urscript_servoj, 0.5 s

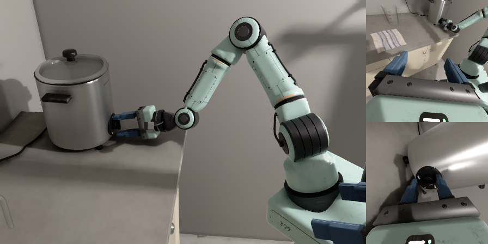R joints -60 -32 -113 126 -13 -53 73, 246 -652 53, 64 -74 -21, -2 -29 96, 46. L joints -3 -14 -4 119 47 69 77, 277 81 272, 16 -88 -44, -99 -17 -1, 94. Torso joints 324. Camera 715 254 692, -53 -66 -53, -77 63 -1
servoj([-1.0510, -0.5558, -1.9789, 2.2055, -0.2220, -0.9233, 1.2668]) # right
rq_move(131) # right
servoj([-0.0441, -0.2496, -0.0678, 2.0771, 0.8157, 1.2023, 1.3426]) # left
rq_move(0) # left
set_torso([0.324])

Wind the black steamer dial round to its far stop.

servoj([-1.0704, -0.5699, -1.9878, 2.1832, -0.2168, -0.9137, 1.2538]) # right
rq_move(240) # right
